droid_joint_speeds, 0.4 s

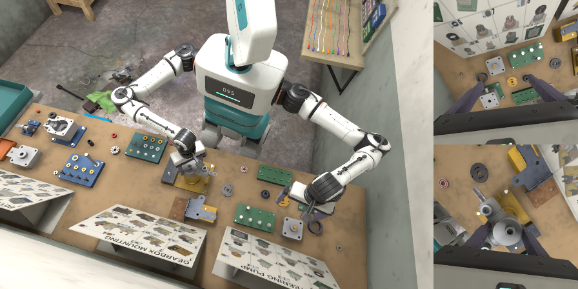R joints 86 24 -87 108 87 -93 29, 395 -53 100, 0 0 -100, 82 -57 0, 79. L joints 92 75 -73 106 96 -108 32, 400 401 212, 0 0 -100, -1 -100 0, 128. Torso joints 392. Base. Camera 722 212 1090, -43 -19 -88, -44 90 2

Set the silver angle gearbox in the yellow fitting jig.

[0.01, 0.00, -0.07, -0.01, -0.01, 0.07, 0.00, 0.46, 0.03, -0.01, 0.01, -0.02, 0.01, -0.04, 0.00, 0.00, -0.013, 0.000, 0.000, 0.000]
